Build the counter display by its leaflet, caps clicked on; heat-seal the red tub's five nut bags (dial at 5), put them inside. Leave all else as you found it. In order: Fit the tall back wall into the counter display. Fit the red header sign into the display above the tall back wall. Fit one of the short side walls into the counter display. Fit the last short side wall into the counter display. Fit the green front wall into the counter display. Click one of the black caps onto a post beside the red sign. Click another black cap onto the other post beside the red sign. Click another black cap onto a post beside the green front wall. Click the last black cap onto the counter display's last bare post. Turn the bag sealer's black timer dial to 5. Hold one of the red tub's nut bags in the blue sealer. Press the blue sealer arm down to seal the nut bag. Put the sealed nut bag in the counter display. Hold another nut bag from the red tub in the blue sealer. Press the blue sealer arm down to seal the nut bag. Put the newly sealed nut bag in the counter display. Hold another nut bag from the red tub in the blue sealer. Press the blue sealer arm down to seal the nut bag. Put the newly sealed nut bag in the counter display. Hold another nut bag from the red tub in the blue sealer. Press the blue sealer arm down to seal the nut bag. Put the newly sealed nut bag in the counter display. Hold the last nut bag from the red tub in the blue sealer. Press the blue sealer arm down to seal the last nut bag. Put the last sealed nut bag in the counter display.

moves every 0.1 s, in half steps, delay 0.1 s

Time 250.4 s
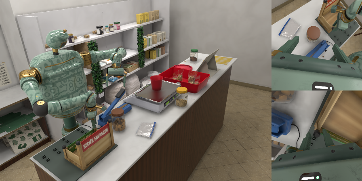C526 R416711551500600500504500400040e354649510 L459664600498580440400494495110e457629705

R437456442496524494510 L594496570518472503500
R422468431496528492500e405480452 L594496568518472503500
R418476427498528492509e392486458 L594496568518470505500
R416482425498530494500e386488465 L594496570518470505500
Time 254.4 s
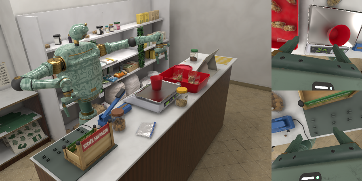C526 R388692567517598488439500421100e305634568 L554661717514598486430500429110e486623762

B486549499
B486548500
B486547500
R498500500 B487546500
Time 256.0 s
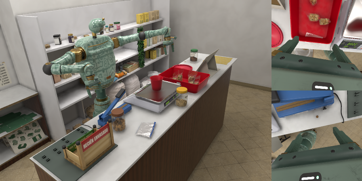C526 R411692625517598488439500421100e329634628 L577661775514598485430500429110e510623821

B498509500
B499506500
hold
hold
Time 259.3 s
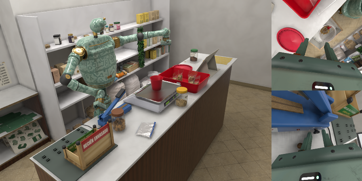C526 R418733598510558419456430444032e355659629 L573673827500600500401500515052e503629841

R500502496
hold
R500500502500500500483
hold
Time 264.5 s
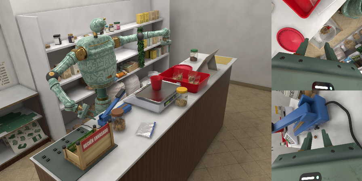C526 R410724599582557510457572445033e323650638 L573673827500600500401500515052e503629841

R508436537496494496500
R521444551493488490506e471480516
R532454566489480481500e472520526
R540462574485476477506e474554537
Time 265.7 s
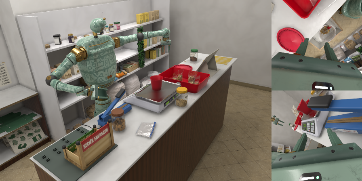C526 R433697643590528533512557418066e318671653 L573673827500600500401500515052e503629841

R547468587483476475500
R547470587483476475507
R547470587483476477500e546538501
R547470587483476477506e550536499
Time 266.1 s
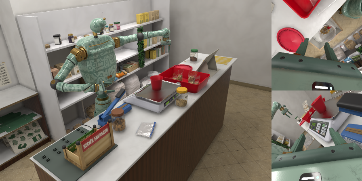C526 R443690661588517545535542416079e326681654 L573673827500600500401500515052e503629841

R547470585483476477500
R545470585483476477506
R545472587483476477500
R545472587481476477506
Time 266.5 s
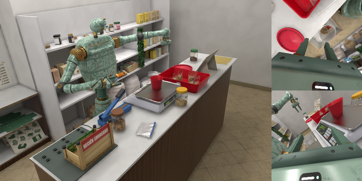C526 R453683679581509558555523420091e339689655 L573673827500600500401500515052e503629841

R545472585481476477500
R540476574485478479503
R531482558489484485500
R518490535492490492500
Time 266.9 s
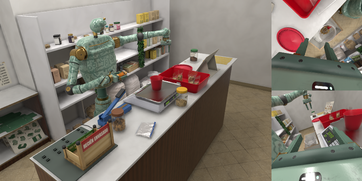C526 R462677696571504570570503429100e354695657 L573674827500600500401500515052e503629841

R505496514
hold
R498500500
R500500500
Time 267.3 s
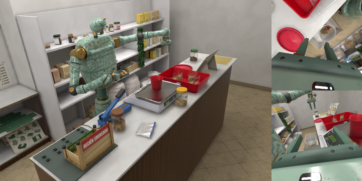C526 R464676699569504572572500431100e356695657 L573673827500600500401500515052e503629841

B501499496
B504496483
B507492466
B511487451
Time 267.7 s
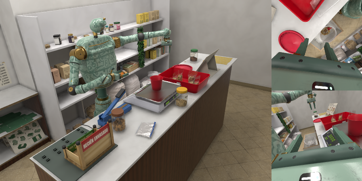C526 R462676695573504568569500427100e352695657 L577674817500600499402500520052e507629833

B513484440
L498498494502500500500 B515482434
B515482434
B513484439
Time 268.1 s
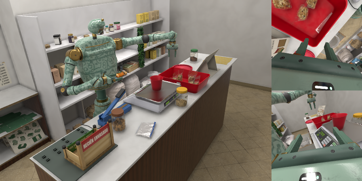C526 R449677673584504554554500416100e335695657 L585674772500600500407500537052e520629802

B511487449
B508491464
B504495483
hold
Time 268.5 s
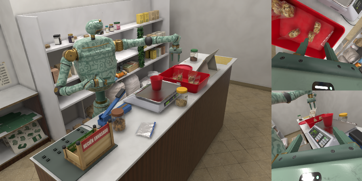C526 R440677662589504544545500410100e325695659 L586673745500600501412500547052e525629783

hold
hold
hold
hold
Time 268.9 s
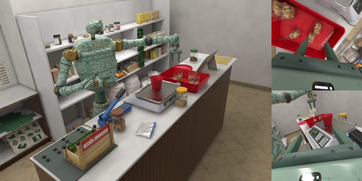C526 R440677663589504545545500410100e325695659 L586674746500600500412500547052e525629783

hold
hold
L500526504
L498556504500500500503
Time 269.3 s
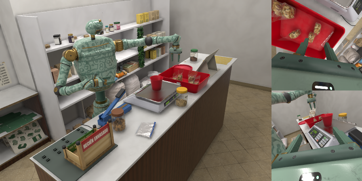C526 R440676663589504545545500410100e325695659 L586675747500600500412500547052e525630783

L498582504
L498594504500500500503
L498592506
L498584506498500500500
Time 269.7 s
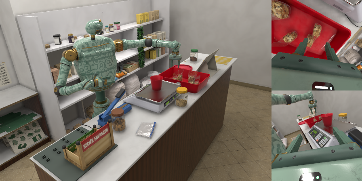C526 R440677663589504545545500410100e325695659 L586694747500600501412500547056e524634784

L498574502
L498568500
L500560500
L500548500
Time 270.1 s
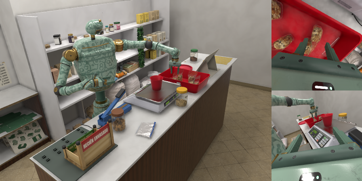C526 R440677663589504545545500410100e325695659 L586709748500600500412500547056e524639783

L498526500
hold
hold
L500498502500500500460
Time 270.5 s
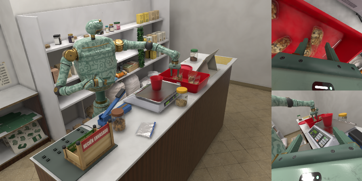C526 R440676663589504545545500410100e325695659 L586712748500600500412500547056e524640782

L500500500500500500460
L500500500500500500461
hold
hold
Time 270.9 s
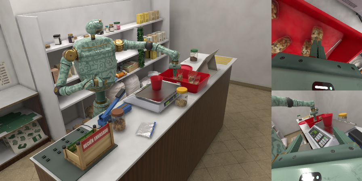C526 R440677663589504545545500410100e325695659 L586713748500600500412500547002e524640782

hold
hold
hold
L498498498
hold
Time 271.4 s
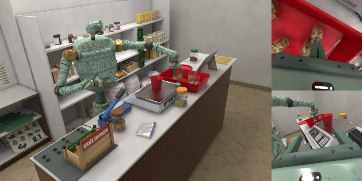C526 R440677663589504545545500410100e325695659 L586713748500600500412500547002e525640782

L500498500
hold
hold
hold
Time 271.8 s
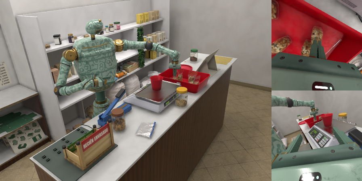C526 R440677663589504545545500410100e325695659 L586712748500600500412500547002e525640782

hold
L498496500
L500480500
L500462500
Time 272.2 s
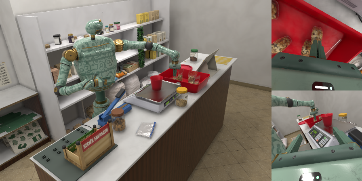C526 R440677663589504545545500410100e325695659 L586712747500600500412500547002e524639782

L500436502
L498416502
L498398502
L498392500
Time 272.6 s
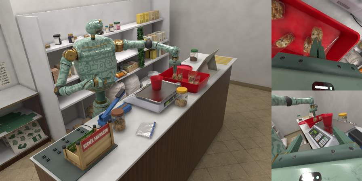C526 R440677663589504545545500411100e325695659 L586698748500600500412500547002e524635786

L494390496500498500500
L486390491502496500500
L477392487502494500500
Re500500500 L469394480500492500500e500470496
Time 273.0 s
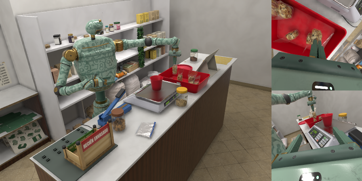C526 R441677663589504545545500411100e325695659 L584675746500600500411500545002e524630786

L459400474500490500500
L450408467500490502500
L436426458502486502500
L423446449502482502500
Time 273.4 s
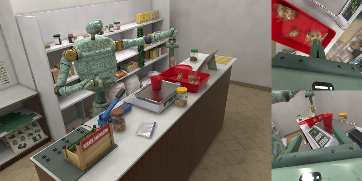C526 R440677663589504545545500411100e325695659 L575655740501600499408501539002e524625785

L413470443500480502500
L407486441500480502500
L405496440500480502500
L405500438500480502500
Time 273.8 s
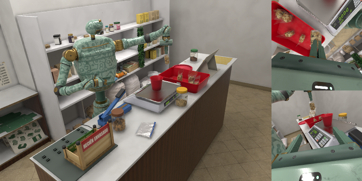C526 R440677663589504545545500411100e325695659 L557649728501600500403501525002e524623786

L403500438500480502500
L403500438500480502500
L403500438498480502500
L405500438498480504500
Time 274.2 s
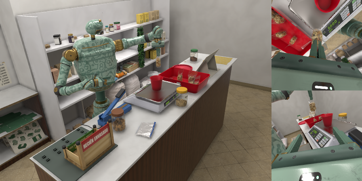C526 R440677663589504545545500411100e325695659 L538649716501600500401501511002e525620780

L405500438500480504500
L405500438500480502500
L403500438500480502500
L403500438500480502500
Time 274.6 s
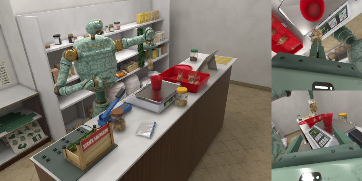C526 R441677663589504545545500410100e325695659 L518649703501600500400501497002e525615769

L403500438500480502500
L403500438498480502500
L403500438498480502500
L405500438498480502500
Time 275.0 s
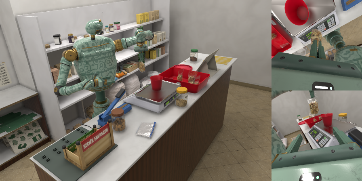C526 R440677663589504545545500410100e325695659 L499649690501600500401501483002e523608753

L405500438500480502500
L403500440500480502500
L405500440498480502500
L409500443498480502500
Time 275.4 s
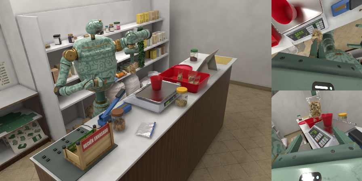C526 R440677663589504545545500410100e325695659 L479649677501600501405501469002e516601735

L425500452498484502500
L444500465500488502500
L469500482
hold
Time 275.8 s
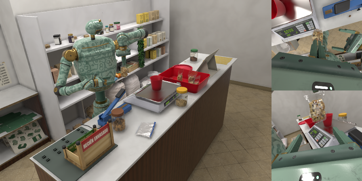C526 R440677663589504545545500410100e325695659 L466649667501600501409501460002e508597725

L498500500
hold
hold
hold
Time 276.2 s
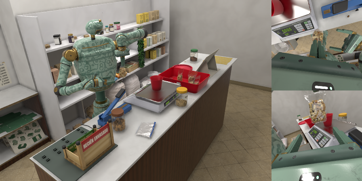C526 R440677663589504545545500410100e325695659 L465649667500600500409500459002e508598725

hold
B502496496
B508488488
B514478479
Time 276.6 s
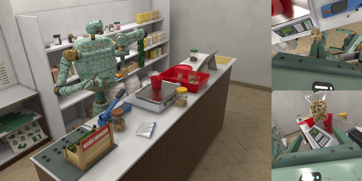C526 R440676662590504544544500410100e322695658 L464649666500600500408500460002e507598720

B519469471
B522463465
B523461463
B522463465
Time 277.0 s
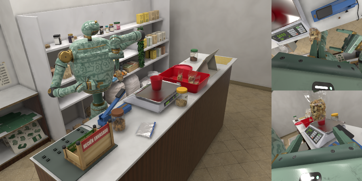C526 R425677643593504536536500407100e307695650 L450649645500600501405500468002e497598695

B519468471
B514477479
B507488488
hold
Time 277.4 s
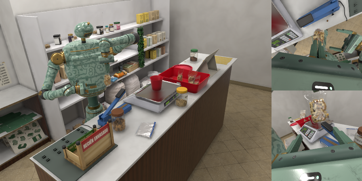C526 R411677628596503528528500404100e297695645 L436649628500600501403501476002e489598678

L507498510
hold
hold
L496500496500500500500
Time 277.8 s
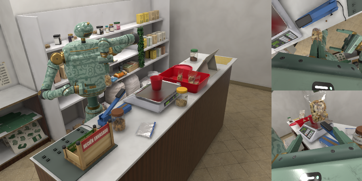C526 R411676629596504528528500404100e297695646 L436649629500600500403500476002e489598678

hold
hold
hold
hold
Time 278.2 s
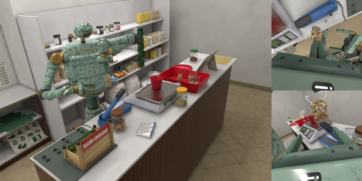C526 R411676629596504528528500404100e297695646 L436649629500600500403500476002e489598678

L498498500
hold
R502504500 L498506500
R510516493 L494530498500498500500
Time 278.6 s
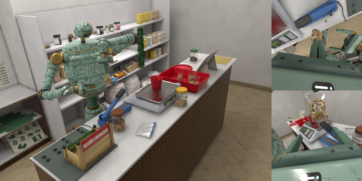C526 R411677629596504528528500404100e297695646 L436649629500600500403500476002e489598678

R521528485 L488558495500496500500
R527540478 L484578493500496500500
R529544476 L484584493500496500500
R525536481500498500500 L486570495498496502500
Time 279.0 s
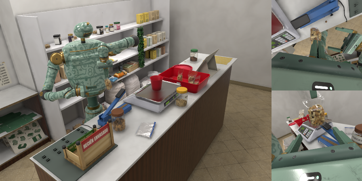C526 R416683625596503528528500404100e303698646 L434662628501600501404501473002e488606673

R517524489 L488548497
R506512494 L494522500
L498504502500498500500
L500498502
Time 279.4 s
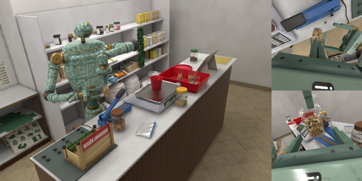C526 R419688623596503529529500404100e306698646 L432671627500600500404500472002e488609671

L500498502500500500500
hold
L500498500
hold
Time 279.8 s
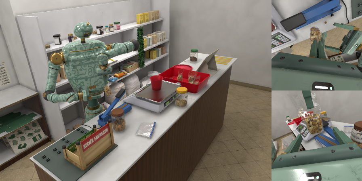C526 R419688623596503529529500404100e306698646 L432671627500600500404500471002e488609671

L500498502
hold
hold
hold
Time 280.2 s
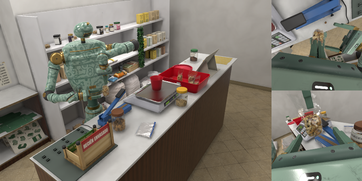C526 R419688623596503529529500404100e306698646 L432671627500600500404500471002e489609671

hold
hold
hold
hold
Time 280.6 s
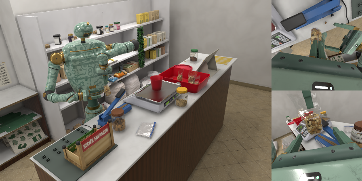C526 R419688623596503529529500404100e306698646 L432671627500600500404500471002e489609671

hold
hold
hold
hold
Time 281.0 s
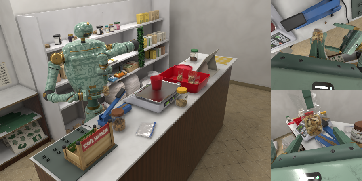C526 R419688623596503529529500404100e306698646 L432671627500600500404500471002e489609671

hold
hold
hold
hold
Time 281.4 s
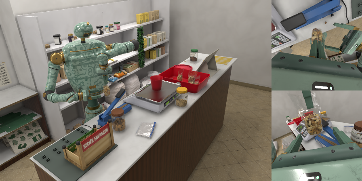C526 R419688623596503529529500404100e306698646 L432671627500600500404500471002e489609671

hold
hold
hold
hold
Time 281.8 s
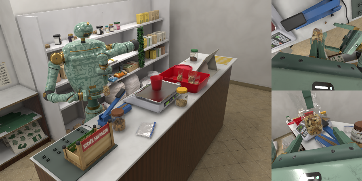C526 R419688623596503529529500404100e306698646 L432671627500600500404500471002e489609671

hold
hold
hold
hold
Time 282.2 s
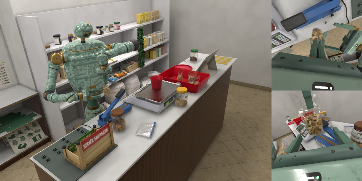C526 R419688623596503529529500404100e306698646 L432671627500600500404500471002e489609671

hold
hold
hold
hold
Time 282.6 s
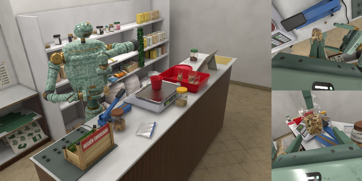C526 R419688623596503529529500404100e306698646 L432671627500600500404500471002e489609671

hold
hold
hold
hold
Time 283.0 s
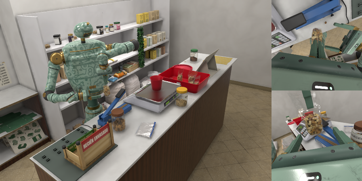C526 R419688623596503529529500404100e306698646 L432671627500600500404500471002e489609671

hold
hold
hold
hold
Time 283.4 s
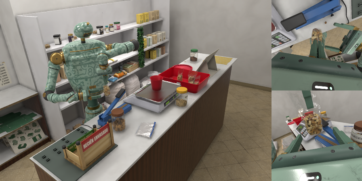C526 R419688623596503529529500404100e306698646 L432671627500600500404500471002e489609671

hold
hold
hold
hold
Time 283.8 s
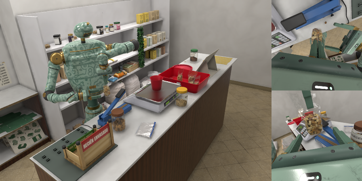C526 R419688623596503529529500404100e306698646 L432671627500600500404500471002e489609671

hold
hold
hold
hold
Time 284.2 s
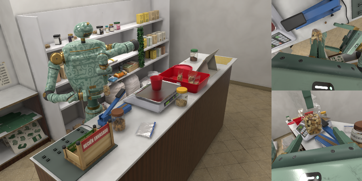C526 R419688623596503529529500404100e306698646 L432671627500600500404500471002e489609671

hold
hold
hold
hold
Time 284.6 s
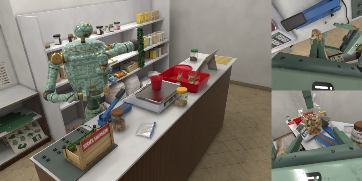C526 R419688623596503529529500404100e306698646 L432671627500600500404500471002e489609671

hold
hold
hold
hold
